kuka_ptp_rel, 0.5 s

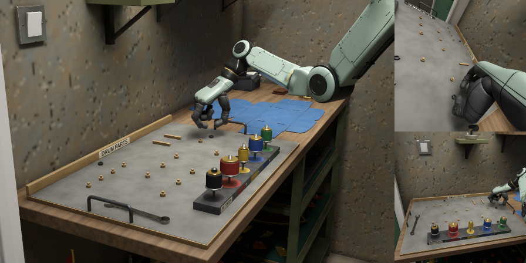R joints 17 30 72 36 -91 -71, 678 -57 43, 0 0 -100, 53 85 0, 10, tips 22 36 129, 24 77 130, 8 52 90, -13 48 80. Torso joints 711. Base. Camera -164 1154 514, 57 -76 -31, -80 -60 1

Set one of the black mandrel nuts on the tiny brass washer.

PTP_REL {A1 -0.07, A2 -0.21, A3 -4.49, A4 -0.09, A5 3.99, A6 -2.86}
GRIP(10.3)
